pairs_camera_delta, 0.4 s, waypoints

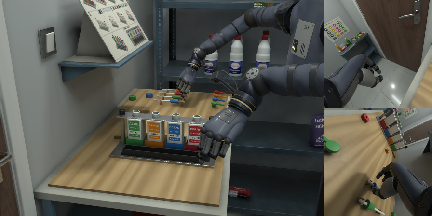R 104 -61 1708, -36 84 40, -21 34 -92, 17, tips 15 25 125, 15 69 126, 6 44 74, -10 40 66, -21 39 60. L 104 120 835, -24 89 38, 66 -14 74, 0, tips 15 -37 124, 17 -57 126, 6 -44 74, -10 -40 66, -21 -39 60. Base. Camera 610, -1 -94 -35

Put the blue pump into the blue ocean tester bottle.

R: position x=-5 y=+13 z=+7 rotation rx=+0.1 ry=+0.1 rz=+0.0 grip=-9 thumb thumb_x=+0 thumb_y=+6 thumb_z=+0 index index_x=+0 index_y=-6 index_z=+0 middle middle_x=+0 middle_y=+0 middle_z=-1 ring ring_x=+0 ring_y=+0 ring_z=-1 little little_x=+0 little_y=+0 little_z=+0 | L: grip=+1 thumb thumb_x=+0 thumb_y=+0 thumb_z=+0 index index_x=+0 index_y=+0 index_z=+0 middle middle_x=+0 middle_y=+0 middle_z=+0 little little_x=+1 little_y=+0 little_z=+0 | base forward=+0 left=+0 turn_left=+0.0
